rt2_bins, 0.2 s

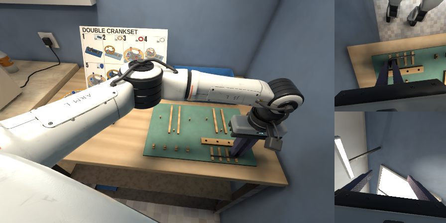R 385 -15 1883, 63 71 32, 44 2 -90, 128. L 454 -107 890, 0 0 -100, -29 96 0, 13. Base. Head 22 48. Camera 143 30 1359, 62 26 -74, 38 -92 0

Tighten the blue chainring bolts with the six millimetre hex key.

0 128 128 128 128 128 128 0 128 129 142 128 128 128 228 128 128 128 128 128
